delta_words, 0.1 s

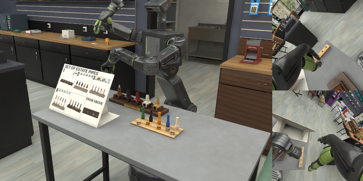R -206 194 1714, 0 100 0, -83 0 -55, 96, tips 15 -12 123, 21 106 124, 4 106 125, -13 107 122, -28 104 102. L -183 501 1682, -1 100 0, 65 0 -76, 0, tips 15 -36 124, 16 -56 125, 7 -44 69, -10 -41 61, -21 -40 55. Base. Camera 642, 0 34 94, 100 -1 0

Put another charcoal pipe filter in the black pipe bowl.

R right 0 tipaway 0 L right 34 up 16 near 35 tipright 1 open 1t501496499i501504499m500500500r500500500l500500500 B500500500
